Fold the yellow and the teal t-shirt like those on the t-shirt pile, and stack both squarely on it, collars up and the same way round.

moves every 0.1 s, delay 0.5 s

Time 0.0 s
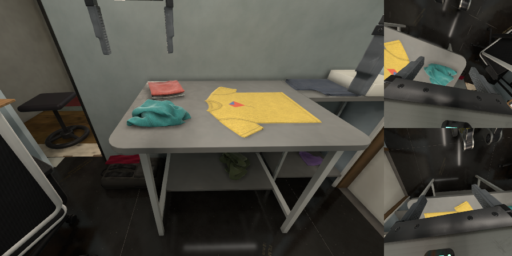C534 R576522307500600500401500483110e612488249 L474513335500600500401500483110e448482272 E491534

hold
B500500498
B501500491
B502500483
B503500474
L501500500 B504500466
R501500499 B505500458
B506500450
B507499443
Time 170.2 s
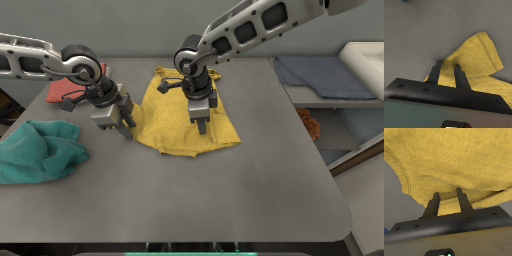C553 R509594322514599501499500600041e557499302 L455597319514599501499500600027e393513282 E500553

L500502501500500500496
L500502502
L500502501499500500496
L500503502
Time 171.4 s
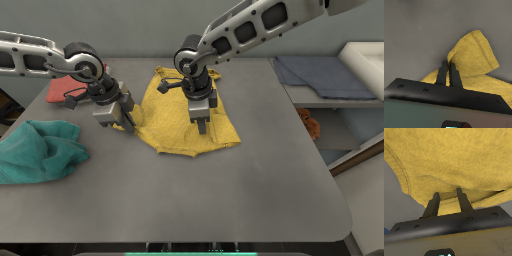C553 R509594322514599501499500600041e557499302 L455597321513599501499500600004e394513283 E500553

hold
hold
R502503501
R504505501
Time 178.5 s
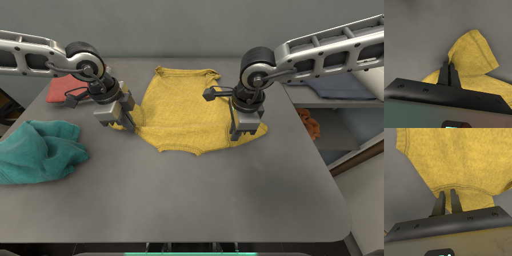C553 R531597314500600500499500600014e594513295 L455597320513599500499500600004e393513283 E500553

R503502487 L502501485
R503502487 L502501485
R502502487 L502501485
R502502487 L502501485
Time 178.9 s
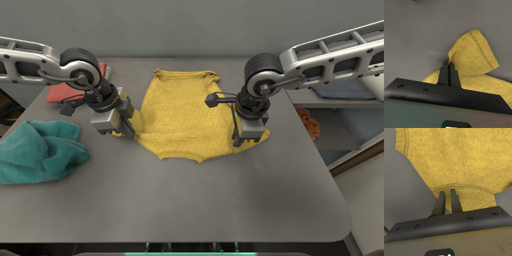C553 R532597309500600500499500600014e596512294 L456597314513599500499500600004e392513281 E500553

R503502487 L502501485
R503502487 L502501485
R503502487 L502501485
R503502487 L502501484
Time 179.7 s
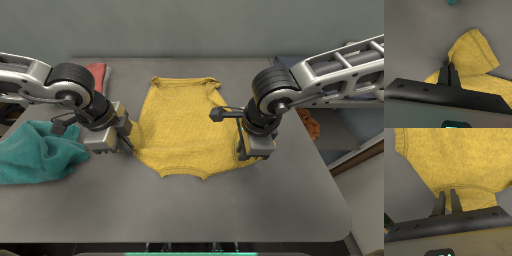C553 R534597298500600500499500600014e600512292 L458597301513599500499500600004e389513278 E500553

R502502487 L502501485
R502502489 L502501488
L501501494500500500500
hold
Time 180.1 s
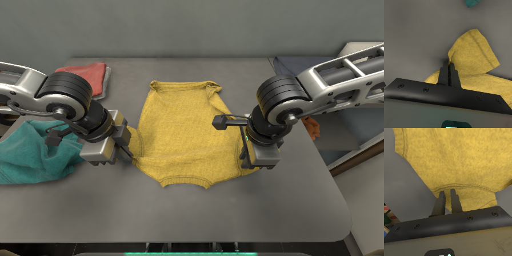C553 R535597294500600500499500600014e601512291 L459597295513599500499500600004e388513277 E500553

hold
Le494513497
hold
hold
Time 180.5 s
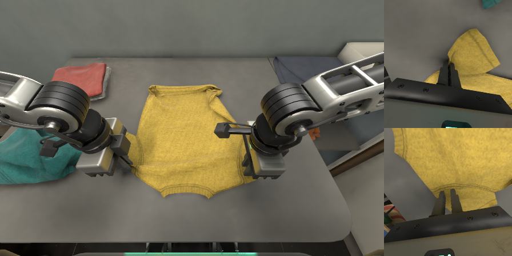C553 R536597289500600500499500600014e602513290 L460597290513599501499500600004e387514277 E500553

hold
hold
R500494500500500500503
R500486501500500500507
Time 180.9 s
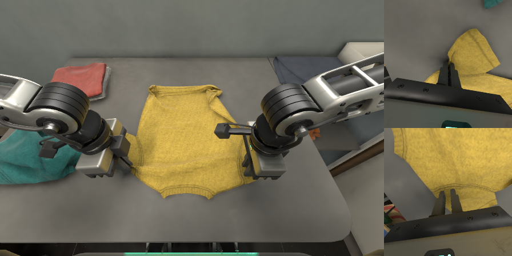C553 R536597289500600500499500600014e602513290 L460597290514599500499500600004e386517276 E500553

R498479505
R496478508500498499508
R495485510501491499500
R493493510502485498508
R491497512503483497500
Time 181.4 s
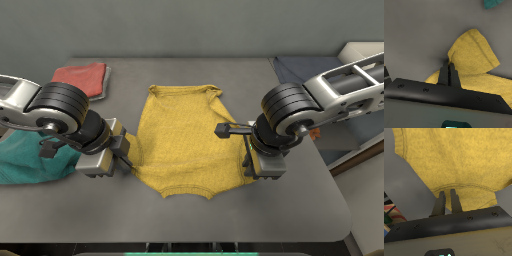C553 R536595289500600500499500600021e602511289 L460597290513599500499500600004e386517276 E500553

R488498516503482498508
R486499518503482498500e482495510
R484499520503483498508
R482499523503483498500
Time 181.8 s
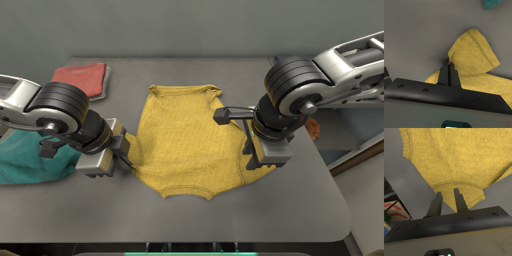C553 R534587293501600501490499600037e601507290 L460597290513599500499500600004e386517276 E500553

R481499524503482498508
R480499525503482498500
R479498526503483498508
R479499526503483497500
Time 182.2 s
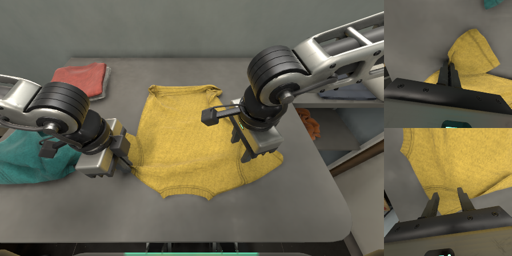C553 R529586300504600507464495593053e593505294 L460596290513599500499500600004e386517276 E500553

R479499526503482497508
R480499526503482498500
R480499525503482498508
R481500523503482498500e482500505
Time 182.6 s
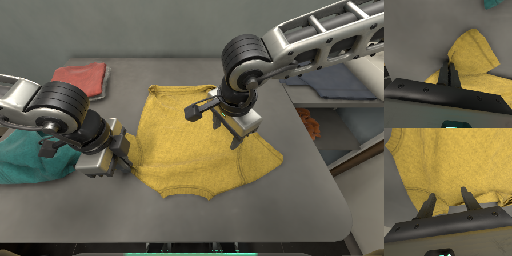C553 R520586310504599512440493580069e584506299 L460596290513599500499500600004e386517276 E500553

R483500522503483498508
R485499520504483498500
R487499518504482498507
R489500515503482498500
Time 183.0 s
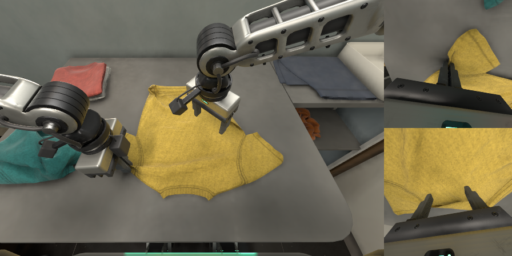C553 R512585320505599517423493563077e577507302 L460596290513599500499500600004e386517276 E500553

R491501515503484498500
R488504522504486498500
R484508530504489497500
R485514529504490497500
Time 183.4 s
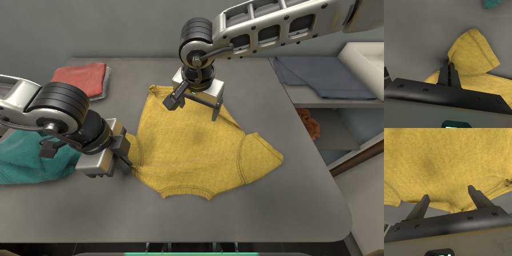C553 R503585331502597523407494537100e568508304 L460597290513599500499500600004e386517276 E500553

R489518522504491497500
R493518514504492498500
R496516507503494498500
R499510502502497499500
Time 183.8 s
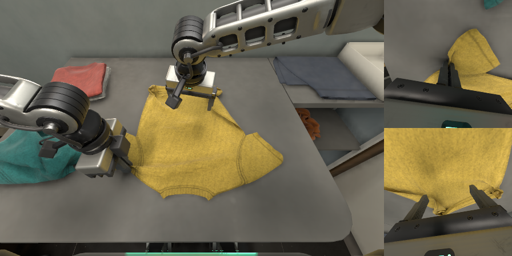C553 R498586340500596528401496514100e562511306 L460597290513599500499500600004e386517276 E500553

R500503501501499500500
hold
hold
R500500503
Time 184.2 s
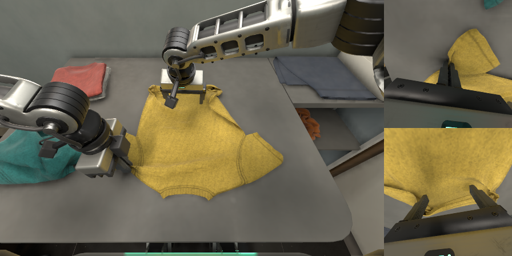C553 R494594348500594533400500501100e557517307 L460597290513599500499500600004e386517276 E500553

R500500507501500500500
R500500511502500500500
R501500513502500500500
R501500516502500500500
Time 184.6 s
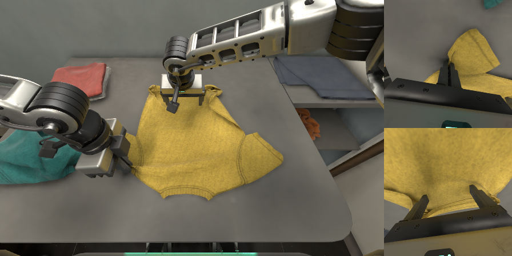C553 R494595348500594534400500499100e557517307 L460597290513599500499500600004e386517276 E500553

R501499517502500500500
R501499518503500500500
R500499518
R500500518502500500500
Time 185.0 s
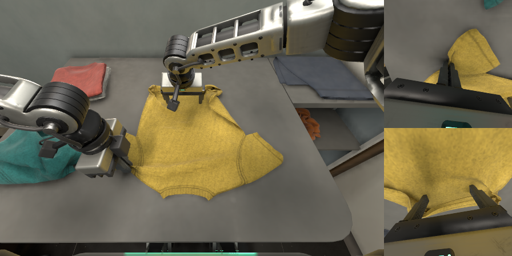C553 R494595351500593536400500499100e556518307 L460597290513599500499500600004e386517276 E500553

R500500518503500500500
R501500518503500500500
R501499518503500500500
R501499518
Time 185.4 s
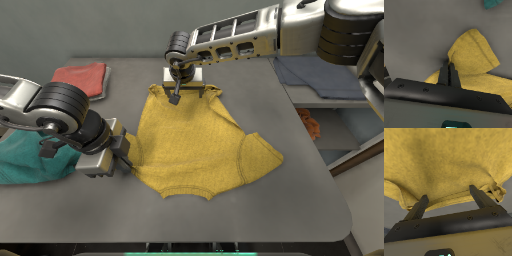C553 R494595360500592539400500499100e554520307 L460597290513599500499500600004e386517276 E500553

R501500518502500500500
R501500518503500500500
R500500518503500500500
R500500518503500500500
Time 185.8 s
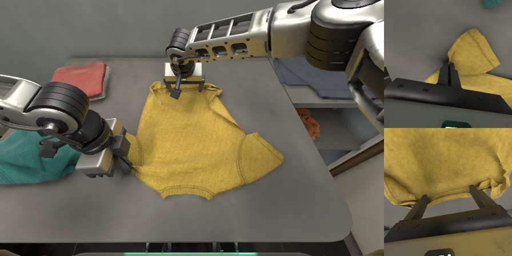C553 R494595368500591542400500499100e551522307 L460597290513599500499500600004e386517276 E500553

R501499518503500500500
R501499516
R501500514502500500500
R500500512
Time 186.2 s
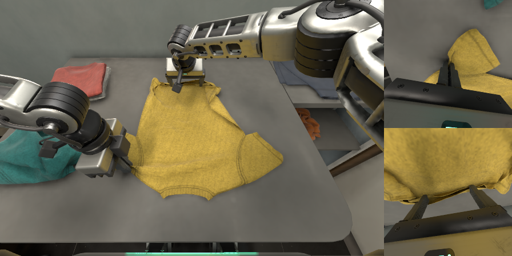C553 R495595376500589546400500499100e548526307 L460597290513599500499500600004e386517276 E500553

R500500509502500500500
hold
R500500501
hold
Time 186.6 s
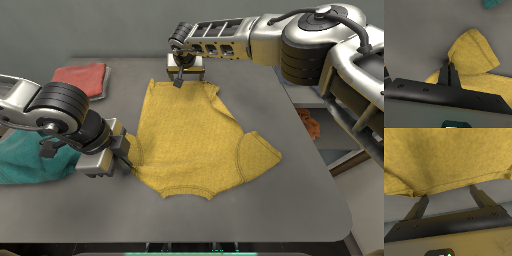C553 R495594382500588548400500499100e544528306 L460597290513599500499500600004e386517276 E500553

hold
R500494498498503502500
R500488495497506503500
R500486492495508504500
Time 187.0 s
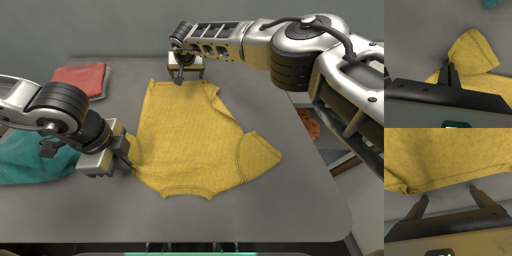C553 R495595386500586550400500499100e541530306 L460597290513599500499500600004e386517276 E500553

R500488490494511505497
R501492491495514505500
R501497491496516504500
R500500491496518503497
R501500492496518503494
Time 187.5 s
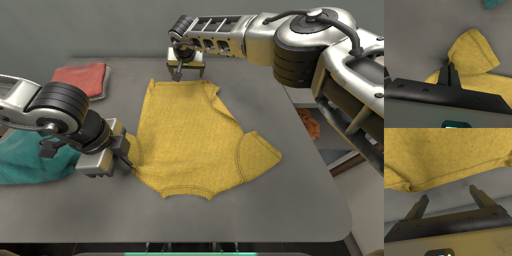C553 R495590384500589546400497507100e542527306 L460597290513599500499500600004e386517276 E500553

R502501491496518503500
R503501490496518503497
R502501489496517503500
R503500490496517503500
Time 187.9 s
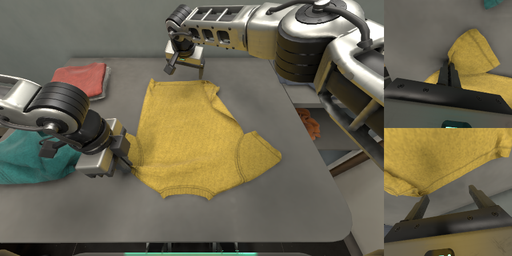C553 R495588380505592540405491531094e541526306 L460597290513599500499500600004e386517276 E500553

R504500490496517503500
R504500489496518503495
R504501489497518502500
R504501490497517502497
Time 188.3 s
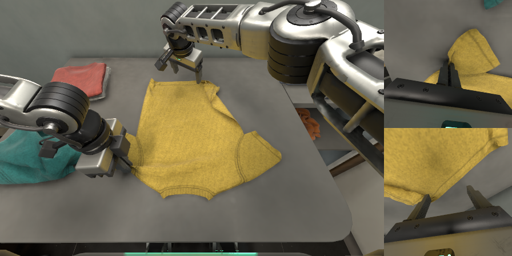C553 R496589376510594532418490556088e539526305 L460597290513599500499500600004e386517276 E500553

R504501490496517503500
R504500490496518504497
R504501491496518503500
R504501492496517503497
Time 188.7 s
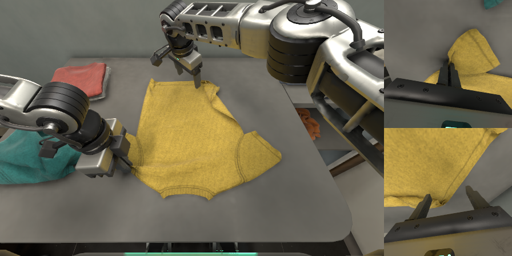C553 R498589371513596524434490574083e539526305 L460597290513599500499500600004e386517276 E500553

R504501492496517503500
R505501493496518503497
R505502495496518503500
R505503496496516503500
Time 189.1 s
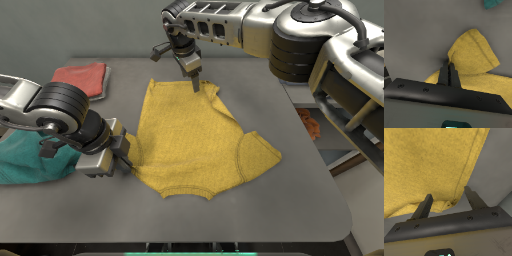C553 R500589367514598514460493591077e540525305 L460597290513599500499500600004e386517276 E500553

R506506497497512502500
R507511498498508501500
R506514498499504500500
R504513499500501500500
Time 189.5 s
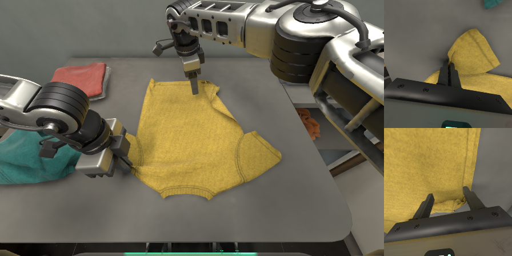C553 R502589364512599506482496598071e541526306 L460597290513599500499500600004e386517276 E500553

R503508500
hold
hold
hold
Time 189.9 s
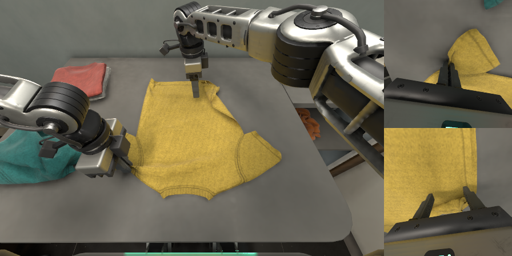C553 R505594363510599500499500600071e542529306 L460597290513599500499500600004e386517276 E500553

R503500501
R507500501
R510500502
R513500502
R516500502
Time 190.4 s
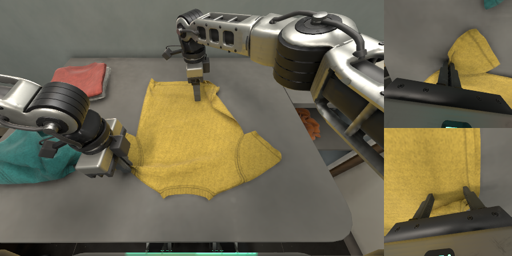C553 R505596363510599500499500600071e543530306 L460597290513599500499500600004e386517276 E500553

R517500503
R517500503
R517500502500500500497
R518501502e514495501
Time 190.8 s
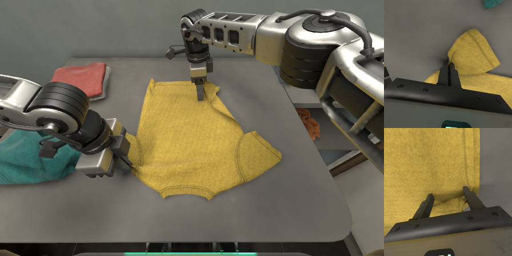C553 R510596363510599500499500600071e548529307 L460597290513599500499500600004e386517276 E500553

R518501502
R517500502
R517500502
R518500502
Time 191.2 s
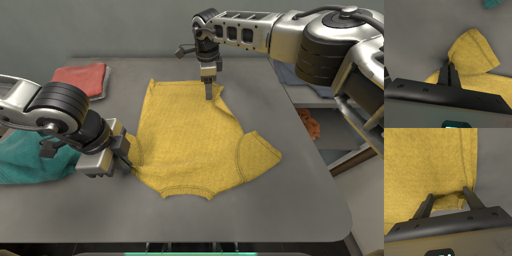C553 R516596364510599500499500600071e552529307 L460597290513599500499500600004e386517276 E500553

R518500501
R517500501500500500503
R517500502
R518500502
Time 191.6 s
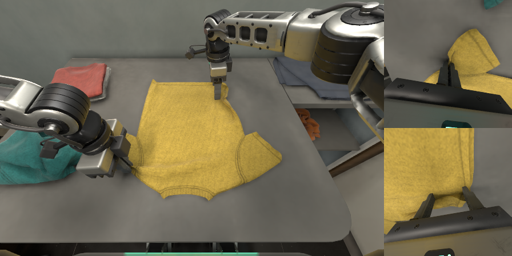C553 R525596365510599500499500600068e560527307 L460597290513599500499500600004e386517276 E500553

R518500501500500500497
R517500501
R517500501
R518500501
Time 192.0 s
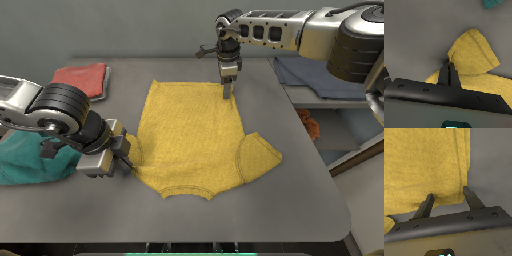C553 R532596366510599500499500600071e565527307 L460597290513599500499500600004e386517276 E500553

R518500500
R517500500
R517499500500500500503
R516495500
